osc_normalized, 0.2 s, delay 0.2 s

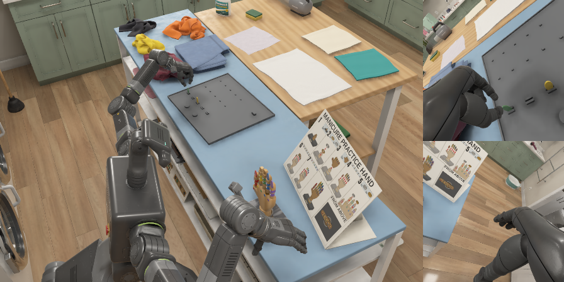R 411 -398 323, 0 0 -100, 100 0 0, 96, tips 15 -12 123, 21 106 124, 4 106 125, -13 107 122, -28 104 102. L 378 759 73, 9 2 -100, -95 -31 -9, 4, tips 15 -33 124, 16 -60 125, 6 -43 74, -10 -40 66, -21 -39 59. Base. Camera 145 -986 1296, 14 72 -68, 97 -24 -5

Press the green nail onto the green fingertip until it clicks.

[-0.002, -0.002, 0.000, 0.000, 0.000, 0.000, -1.00, 0.000, 0.000, 0.000, 0.000, 0.000, 0.000, 0.000, 0.000, 0.000, 0.000, 0.000, 0.000, 0.000, 0.000, 0.000, 0.000, 0.000, 0.000, 0.000, 0.000, 0.000, 0.92, 0.000, 0.000, 0.000, 0.000, 0.000, 0.000, 0.000, 0.000, 0.000, 0.000, 0.000, 0.000, 0.000, 0.000, 0.000, 0.000, 0.000, 0.000]
